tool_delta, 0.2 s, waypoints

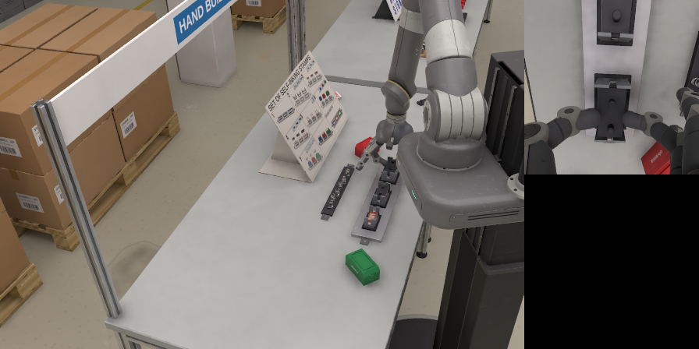R 338 1121 1482, -2 100 -1, -92 -1 40, 27, tips 0 -27 158, 30 97 176, 0 24 160, -30 98 175. Base. Camera 2028, -4 60 80, 100 7 0

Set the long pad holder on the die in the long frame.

R500500504500500500485t500504498i500500500m500492497r500500500 B500500500
